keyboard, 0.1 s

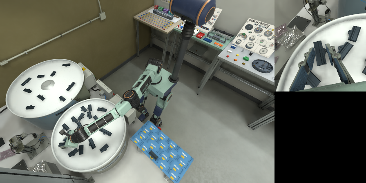R -534 961 238, -71 71 1, 1 0 100, 36. Base. Camera 1011, -2 82 57, 100 3 0

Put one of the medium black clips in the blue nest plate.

> d16 r5 s3 q3 x6
